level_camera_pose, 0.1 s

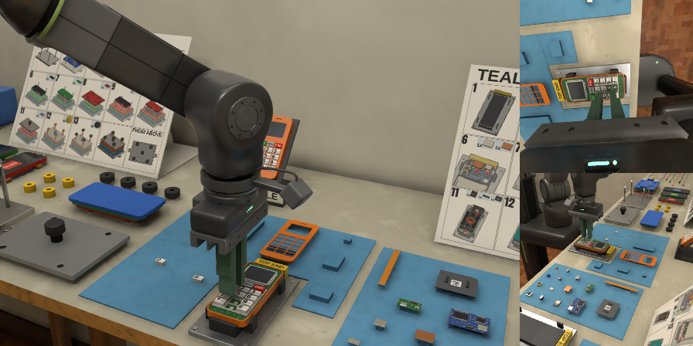R -31 399 575, 0 100 0, -44 0 -90, 13. Camera 454, 0 40 92, 100 -1 0
R492600394500600500456500410013

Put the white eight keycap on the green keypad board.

R488600400500600500456500410017
